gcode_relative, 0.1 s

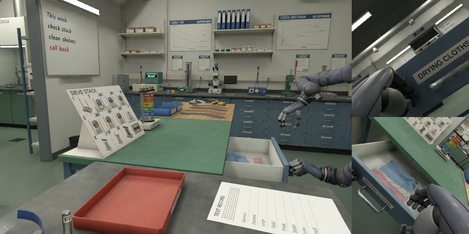R 426 -102 878, 0 0 -100, 98 21 0, 41, tips 15 19 124, 21 74 125, 4 74 125, -12 75 121, -27 77 109. L 464 111 707, 85 -8 -53, -52 4 -85, 0, tips 14 -40 124, 21 -49 124, 5 -47 123, -12 -50 121, -28 -53 109. Base. Camera 683 1253 1150, 26 -95 -18, -96 -26 1

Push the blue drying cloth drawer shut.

T1 G91 G1 X0.0 Y0.0 Z0.0 A0.0 B0.0 C0.0 S40.9
T2 G91 G1 X8.2 Y-0.1 Z-0.1
